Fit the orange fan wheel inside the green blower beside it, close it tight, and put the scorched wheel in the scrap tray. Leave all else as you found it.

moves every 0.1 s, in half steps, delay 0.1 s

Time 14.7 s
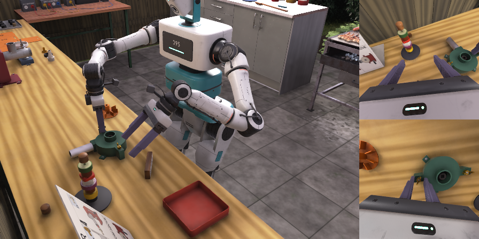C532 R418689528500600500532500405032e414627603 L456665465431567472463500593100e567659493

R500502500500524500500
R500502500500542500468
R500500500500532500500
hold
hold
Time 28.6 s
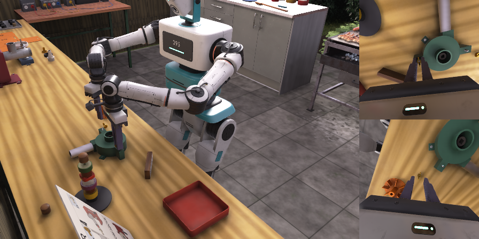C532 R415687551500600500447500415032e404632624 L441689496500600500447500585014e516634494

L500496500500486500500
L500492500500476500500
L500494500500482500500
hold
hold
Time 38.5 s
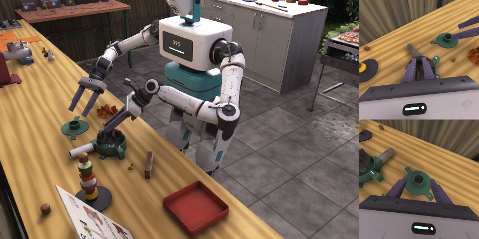C532 R383685555459565436416500554078e411651673 L427676512425566490487500599022e544648487

L500480500
L500494500
hold
hold
hold
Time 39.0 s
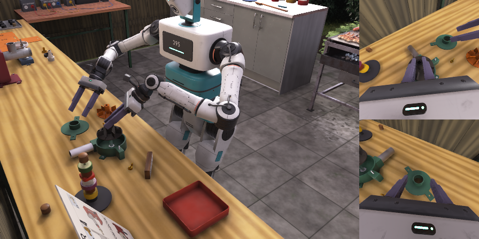C532 R383685555459565436416500554078e411651673 L427674512425566490487500599021e544647487

L500500500
hold
R505492506502494499492 L508500491500496500500
R516478521506484498500 L523498475500492500500
R529466538507472500500 L545496453500486500500
R542458551509460498500 L564494436500480497500e565482486
R550462562510452497500 L576492422500476497500e577474486
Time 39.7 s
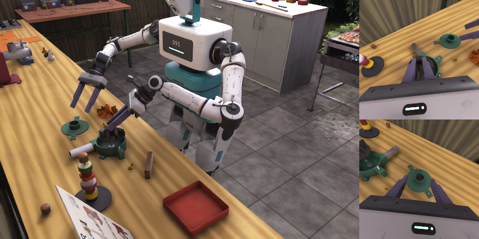C532 R388680561469568433409498540073e411640683 L434673504426566485479499598021e553645485

R552472568508450497500 L581492412499474498500e584472491
R554486570505448496500 L585494410500474500500
R555500571505448496500 L586496411500474500500
R550512565503450498500 L586496411500474500500
R544520557502456499500 L586500411500472500500
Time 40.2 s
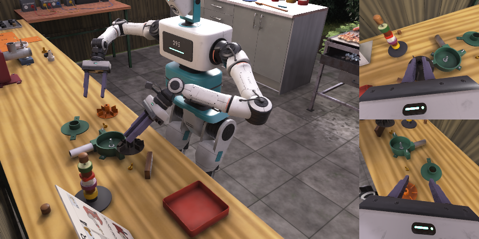C532 R402676580503572431400499495070e419622700 L457671481433566468456499590021e577637485

R534522544500466497500 L586502411500472500500
R523518530500478497500 L586504411499472498500
R513512517500486500500 L587506410499474498500
R506506508500494500500 L587510410498474501500
L587512413498472501500
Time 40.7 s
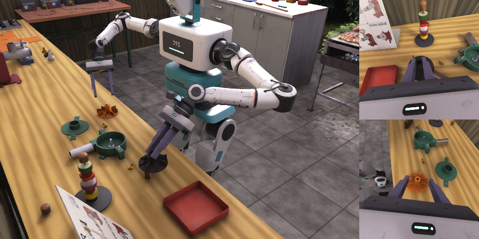C532 R409680589520572434404500471070e422618703 L481672456443566451435500576021e596626491

R500500500 L587514413500472500500
L585516414500474500500
L583520418500474500500
L575520427499476498500
L564518438499482498500
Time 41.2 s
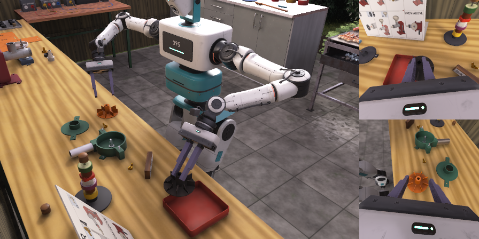C532 R409680589520572434404500471070e422618703 L504677433456566439418499557021e605617497

L549516455500486500500
L532510470500490500500
L517506482499494498500
L507502492
hold
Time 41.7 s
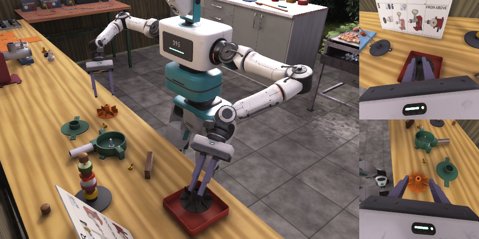C532 R409680589520572434404500471070e422618703 L514680424463566434413500549021e606616497

hold
hold
L500520500
L499540498
L499546498
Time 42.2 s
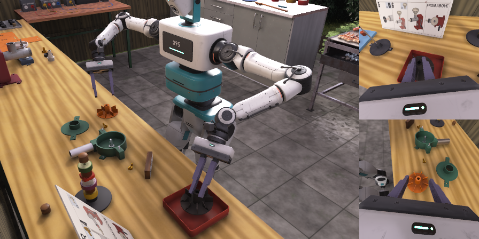C532 R409680589520572434404500471070e422618703 L514684424463566434413500549021e605618497

L500538500
L501528502
L500520503
L500510500
hold
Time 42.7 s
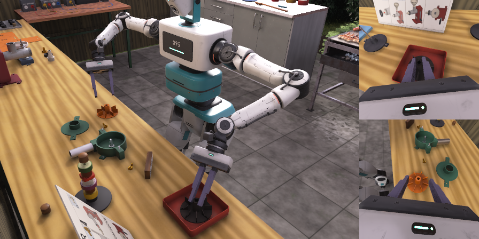C532 R409680589520572434404500471070e422618703 L514691424463566434413500549021e604620496

hold
R505520486500500500475 L500502500500500500535
R508540474
R510548470
R510544470
R507534477
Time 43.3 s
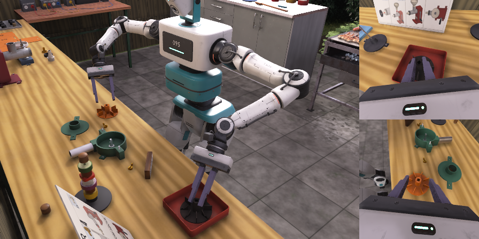C532 R411688583520572434404500471049e418627698 L514691424463566434413500549044e603620496

R503522485500500500460 L501496502
R502512493500500500460 L506482511
R500506497500500500476 L510466520
L515454526
L518452529
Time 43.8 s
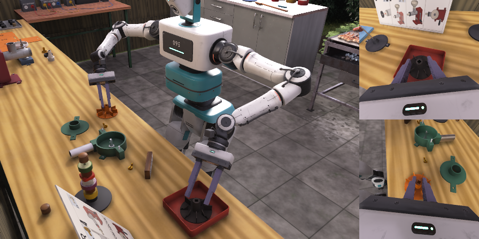C532 R412692580520572433404500471021e417630696 L516686427463565434413500549056e607615498

L513462523e523474520
L507476515
L502488506
hold
hold
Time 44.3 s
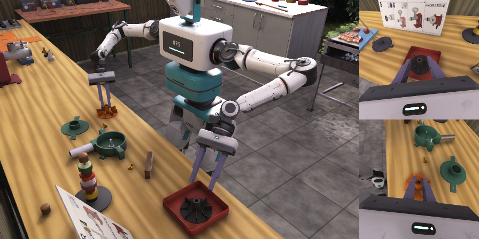C532 R412692580520572433404500471021e417630696 L518679431463565434413500549056e610611501

hold
R501482502 L481496512506498498476
R502454496503502500500 L459492526514498495500
R503428475503510500500 L437488543523496490500
R511420451503518500500 L421488555529496488500
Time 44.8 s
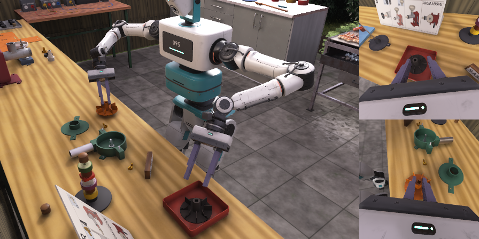C532 R412683578518573434403500474021e416629696 L510677437467573440412499547036e605617497

R519444420506528501500e462538434 L409492565532496486500
R524470396507538500500e449558391 L404498569533494484500
R525484382504544499500 L404506571535494483500
R525490382501546502500 L405512573534494482500
R525490382500548503500 L405520573532494483500
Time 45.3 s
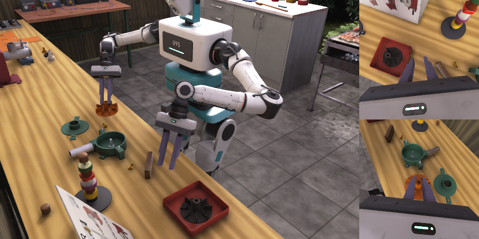C532 R419674551495576436400500508021e405643665 L485677455481592466409497542032e569636483

R525490382498548501500 L404528571533494484500
R527492384496546501500 L408536568532496486500
R526492386494544502500 L416540565529496485500
R526494396494540502500 L429536555523496487500
R523500409494536502500e544486383 L441532545518496491500
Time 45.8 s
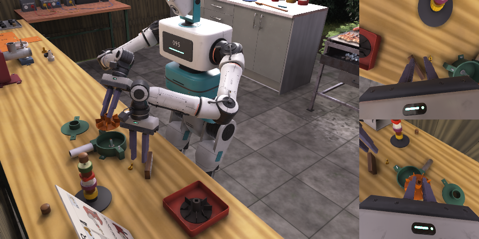C532 R426672520467574441412500548021e412649620 L461686473497600493407500538032e535640486

R517518434494526502500e530478424 L459524532514498495500
R510534460496516501500e515482461 L473514518508498497500
R502540483e501490489 L486506508504498499500
R499536496e497498502
R498520501
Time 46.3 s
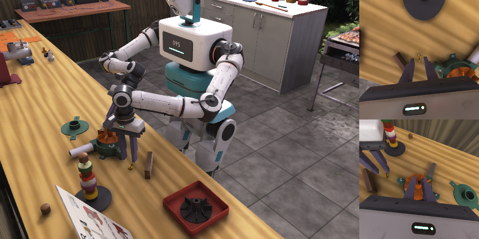C532 R428679510459572444420500560021e416645609 L454690478500600501407500536032e526640489

hold
hold
hold
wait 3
R500506500
R498512501
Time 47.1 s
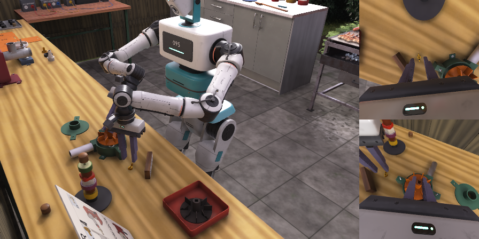C532 R428680510459572444420501560021e415645609 L454690478500600500407500536032e527640489

R498514501
R500512500
R500514500
R500520500
R500524500
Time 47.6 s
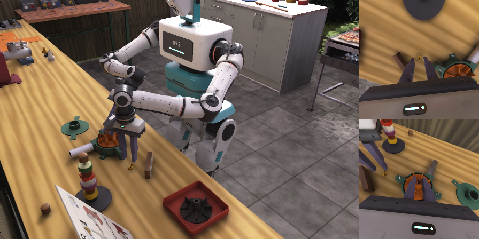C532 R428683510459572444420501560021e416647610 L455690478500600500407500536032e527640489

R500524500
R500520500
hold
hold
R500522500
